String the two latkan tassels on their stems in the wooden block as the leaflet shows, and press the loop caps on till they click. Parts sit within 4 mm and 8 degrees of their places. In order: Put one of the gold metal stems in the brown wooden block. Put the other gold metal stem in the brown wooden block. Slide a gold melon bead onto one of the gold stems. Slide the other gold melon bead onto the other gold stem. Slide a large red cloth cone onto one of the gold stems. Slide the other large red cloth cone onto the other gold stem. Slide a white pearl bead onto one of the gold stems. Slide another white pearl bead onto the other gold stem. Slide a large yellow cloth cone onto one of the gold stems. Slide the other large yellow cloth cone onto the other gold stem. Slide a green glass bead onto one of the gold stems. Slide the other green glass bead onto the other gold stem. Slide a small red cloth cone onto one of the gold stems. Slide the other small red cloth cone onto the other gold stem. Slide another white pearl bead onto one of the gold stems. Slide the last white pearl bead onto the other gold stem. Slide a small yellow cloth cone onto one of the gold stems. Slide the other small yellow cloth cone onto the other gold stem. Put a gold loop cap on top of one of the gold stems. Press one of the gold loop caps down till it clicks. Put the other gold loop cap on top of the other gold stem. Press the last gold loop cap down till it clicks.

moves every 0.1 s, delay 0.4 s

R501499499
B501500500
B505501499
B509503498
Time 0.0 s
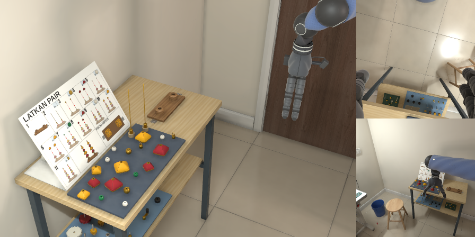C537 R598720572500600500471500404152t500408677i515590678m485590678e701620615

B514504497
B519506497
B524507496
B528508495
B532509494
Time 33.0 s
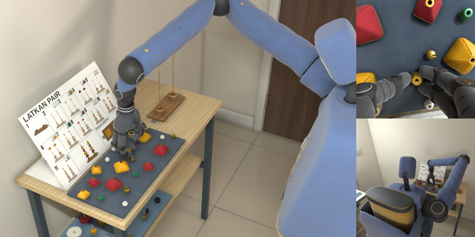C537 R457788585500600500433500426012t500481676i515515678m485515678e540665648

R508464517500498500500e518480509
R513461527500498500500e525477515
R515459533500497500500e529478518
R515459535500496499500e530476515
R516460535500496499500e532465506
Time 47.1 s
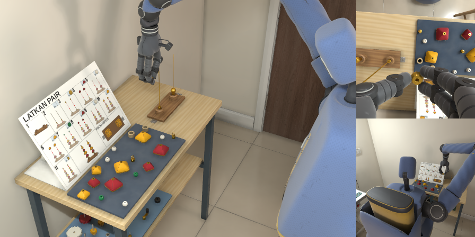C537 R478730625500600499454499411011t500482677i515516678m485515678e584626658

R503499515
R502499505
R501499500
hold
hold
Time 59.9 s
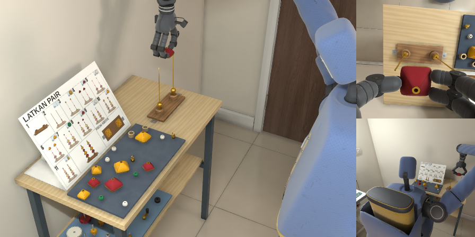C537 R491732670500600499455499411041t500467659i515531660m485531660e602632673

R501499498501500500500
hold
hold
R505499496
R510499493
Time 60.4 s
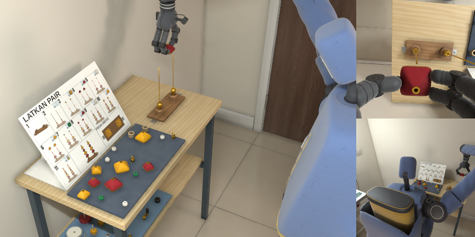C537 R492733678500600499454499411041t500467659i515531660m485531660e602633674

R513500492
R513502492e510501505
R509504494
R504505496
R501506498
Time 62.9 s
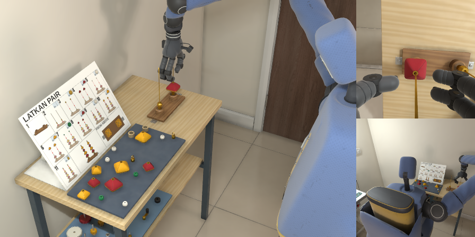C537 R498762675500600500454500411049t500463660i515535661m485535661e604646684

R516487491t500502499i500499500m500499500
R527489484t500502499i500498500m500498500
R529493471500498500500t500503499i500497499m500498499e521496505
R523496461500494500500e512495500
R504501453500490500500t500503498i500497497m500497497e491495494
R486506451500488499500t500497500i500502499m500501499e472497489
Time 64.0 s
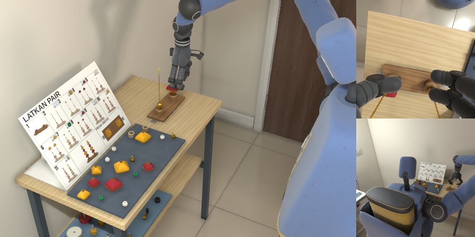C537 R506759654500600501466501406041t500468657i515531659m485532659e608642683

R475507451500486501500e462501479
R476508451499486500500e462502477
R476507451499487500500e464503476
R477507452499487501500e465504475
R476506451500487501500e465504474
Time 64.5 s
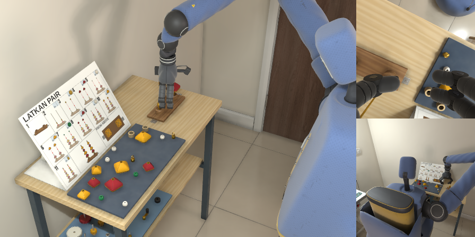C537 R493764629500600501490501401047t500464659i515534660m485534660e587639672

R476506451500487501500e465504471
R476508451500486501500e465505469
R476507452499486501500e467505468
R477507452499487501500
R477507452500487501500
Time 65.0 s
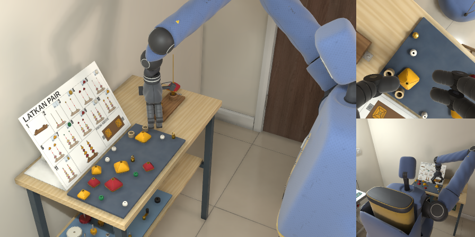C537 R478769601500600501517501401047t500464659i515534660m485534660e567639657

R476508451500486500500e468508462
R476507451500487500500e470507460
R476507451500487501500e472508460
R477507451500487501500e474510459
R478508453499487501500e476510459
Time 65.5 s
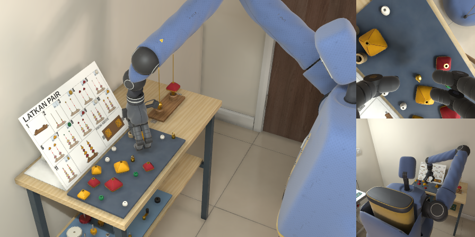C537 R465774576500600500541500409047t500464659i515534660m485534660e549642638

R479507458499488501500
R482504465500490501500
R488503474500493501500
R493502484500496501500
R497500493
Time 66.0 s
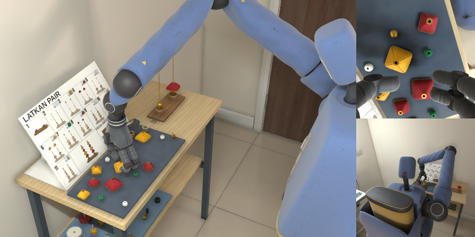C537 R452778551501600500562500422047t500464659i515534660m485534660e534645615

R500499498
hold
hold
hold
hold
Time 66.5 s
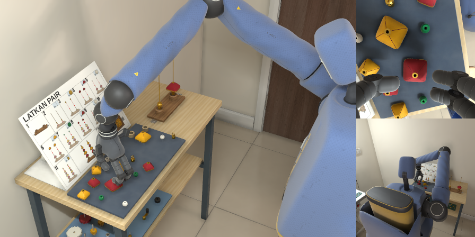C537 R447780542500600500569500428047t500464659i515534660m485534660e529647604

hold
R501499500
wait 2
R500499499
hold
R500501499
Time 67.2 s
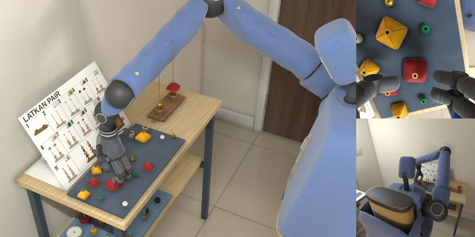C537 R447780542500600500569500428047t500464659i515534660m485534660e529647605

R501504500
R501510500500499500500
R500515500
R500518499
R500518499
R501515499
R501509499
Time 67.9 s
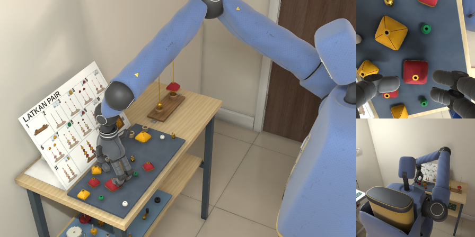C537 R447782542500600500569500428047t500464659i515534660m485534660e528649605

R500504499e498503498
hold
hold
R501499499
Rt500504500i500495500m500495500
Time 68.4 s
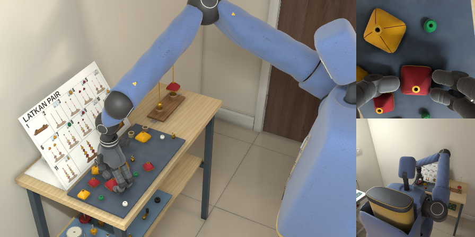C537 R447791542500600500570500428047t500464659i515534660m485534660e525654606

hold
Ri500495500m500495500
Ri500500499m500499500
Rt500504498i500499499m500498499
Rt500505498
Ri500498500
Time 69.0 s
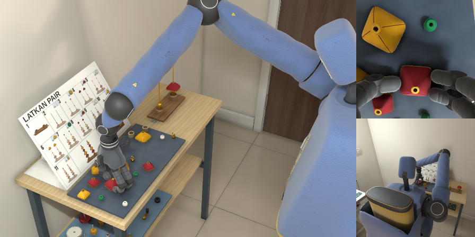C537 R447791542500600500570500428042t500466659i515531660m485531660e525654605

Rm500497499
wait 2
R501495499
R501490500
R501481503500501500500
R503475508500503500500
R507472521500508500500t500505499i500496499m500496499
R510472535500512500500e518485528
R512472543500514500500
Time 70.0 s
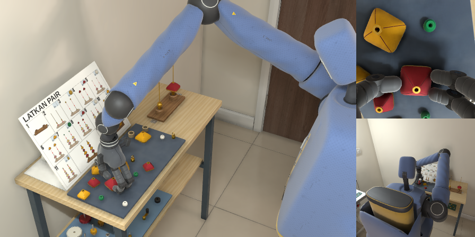C537 R447790542500600500570500428041t500467659i515531660m485531660e526653605

R513473544500514499500
R513474544500514499500
R512473545500515499500e524488531
R513472545501515499500e525487528
R513472545501515499500e525489527
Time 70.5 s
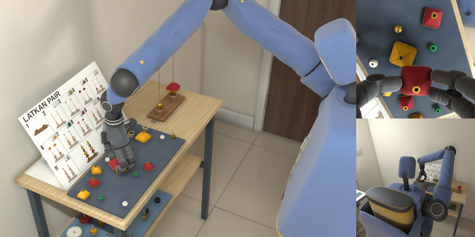C537 R451776556499600500557500418041t500468659i515531660m485531660e535645617

R513473544500515499500e525491527
R512473545500515499500e526491525
R512473544501515500500
R513474543501514499500
R513472544501515499500
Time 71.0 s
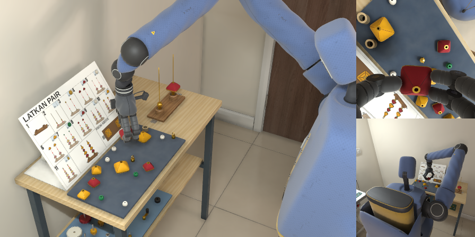C537 R458762580499600500533500406041t500468659i515531660m485531660e549638635

R513473544501515499500e525492518
R513473544500515499500e524492516
R512472544500515500500e524493515
R512474545501515500500e523495514
R513475545501515499500e521496513
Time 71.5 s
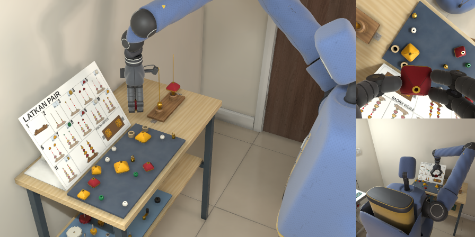C537 R464749602500600500509500400041t500468659i515531660m485531660e565633648

R514481547501515499500e519498514
R514486548501516499500e518501515
R513495543501514499500e514505515
R510501536501512500500e510508514
R507504524501508500500e505507510
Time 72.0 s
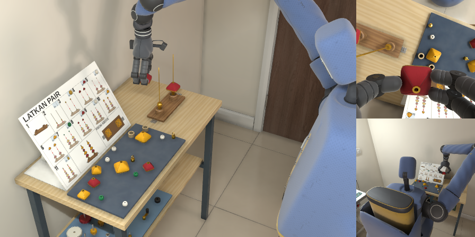C537 R471736626499600499481499402041t500468659i515531660m485531660e579629657

R505504514501505500500
R502501505
hold
hold
hold
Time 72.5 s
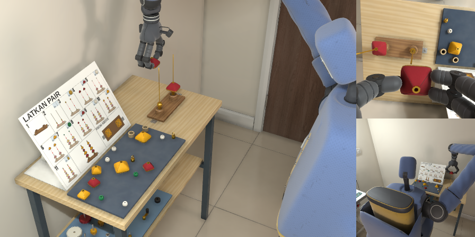C537 R478733650500600499456499410041t500468659i515531660m485531660e588631665

hold
hold
R500498497
hold
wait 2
R506499497
